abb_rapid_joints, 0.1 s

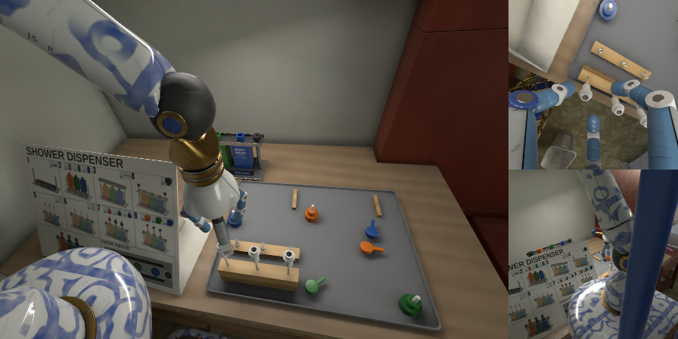R joints -26 30 -75 138 46 43 8, 295 -185 169, 1 1 -100, -3 -100 -1, 53, tips 0 -35 146, 30 17 146, -30 18 146. Torso joints 573. Base. Camera 77 -324 538, 71 21 -68, 20 -98 -9
MoveAbsJ [-26.4,30.1,-74.6,137.9,46.3,43.3,8.4], vmax, fine, tool0;
g_MoveTo 53.0;
Set_thumb [0.0,-34.6,146.3];
Set_index [29.7,17.0,146.2];
Set_middle [-29.8,17.6,146.1];
Set_torso [572.8];
Set_base [0.0,0.0,0.0];

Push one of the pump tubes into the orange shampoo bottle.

MoveAbsJ [-27.7,28.7,-76.0,140.2,44.9,41.6,6.4], vmax, fine, tool0;
g_MoveTo 53.1;
Set_thumb [0.0,-34.0,146.2];
Set_index [29.9,17.0,146.1];
Set_base [0.0,0.1,0.0];
